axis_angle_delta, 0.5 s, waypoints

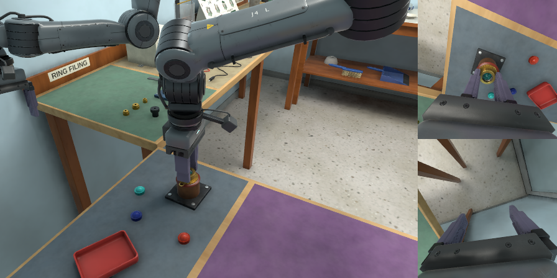R 478 -461 99, 13 10 -99, 99 -12 12, 94. L 415 32 71, 0 -1 -100, 99 15 0, 32. Base. Camera 855 318 515, -73 -39 -57, -47 88 1

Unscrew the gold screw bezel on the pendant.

right position: 0.1 0.1 0.0
left position: 0.1 0.1 0.1; rotation: 0.00 0.00 1.00 62.3; gripper: 2.1
base: 0.0 0.0 0.0
